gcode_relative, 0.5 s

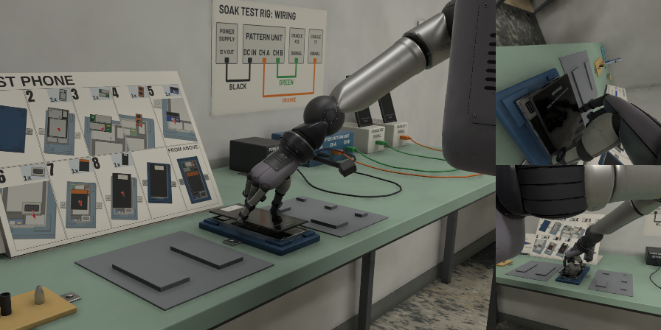R 474 -28 38, 39 4 -92, -7 100 1, 50, tips 13 -4 104, 12 81 105, 5 37 55, -8 35 48. Base. Camera -155 598 310, 71 -68 -21, -69 -73 2

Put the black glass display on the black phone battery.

G91 G1 X0.3 Y-0.3 Z-1.0 A0.0 B0.0 C0.0 S34.3
M100 (thumb) -1.5 0.3 -0.3
